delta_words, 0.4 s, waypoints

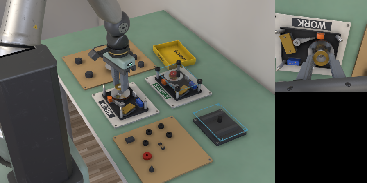R -70 794 1096, 0 100 0, -63 0 78, 33. Base. Camera 1657, -1 60 80, 100 2 0

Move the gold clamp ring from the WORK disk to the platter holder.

R right 33 up 24 away 68 tipaway 0 close 5
